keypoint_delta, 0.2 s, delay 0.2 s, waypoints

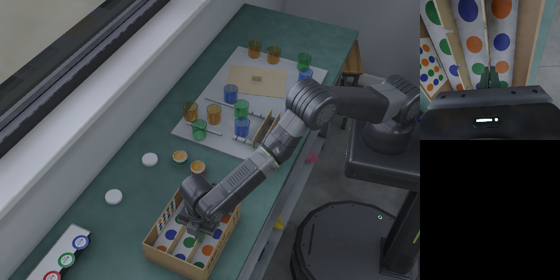R -46 1194 743, 0 100 0, 90 0 -43, 2. Base. Camera 2066, -1 72 69, 100 1 0

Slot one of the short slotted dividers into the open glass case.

R500500500490500505508500496 B500500500
